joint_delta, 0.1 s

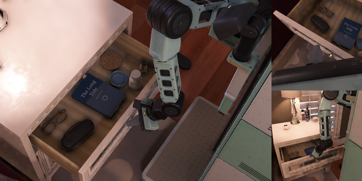R joints -63 64 22 120 52 -53 150, 385 321 764, 51 34 -79, 68 -72 12, 0. Torso joints 695. Camera 57 910 2216, 24 -43 -87, -82 -56 6

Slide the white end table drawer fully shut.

R476553494451555487507500 T499
